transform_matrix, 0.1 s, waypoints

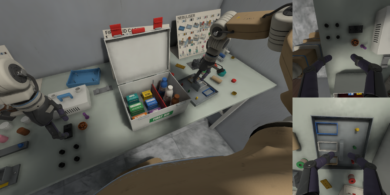R 428 -513 81, 0 0 -100, -13 99 0, 34, tips 0 -26 145, 0 24 146. L 357 177 173, 0 0 -100, 100 0 0, 49, tips 0 33 146, 0 -32 146. Base. Camera 88 -30 565, 56 -23 -80, -38 -92 0
right matrix: -0.992 -0.129 -0.003 0.428 -0.129 0.992 0.004 -0.513 0.003 0.005 -1.000 0.081; gripper: 0.034; thumb: 0.000 -0.026 0.145; index: 0.000 0.024 0.146
left matrix: -0.005 1.000 0.002 0.357 1.000 0.005 0.001 0.177 0.001 0.002 -1.000 0.173; gripper: 0.049; thumb: 0.000 0.033 0.146; index: 0.000 -0.032 0.146
base: 0.000 0.000 0.000

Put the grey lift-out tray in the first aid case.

right matrix: -0.992 -0.127 0.001 0.429 -0.127 0.992 0.004 -0.512 -0.001 0.004 -1.000 0.059; gripper: 0.026; thumb: 0.000 -0.019 0.145; index: 0.000 0.017 0.144
left matrix: -0.006 1.000 0.003 0.357 1.000 0.006 -0.004 0.177 -0.004 0.003 -1.000 0.173; index: 0.000 -0.033 0.146
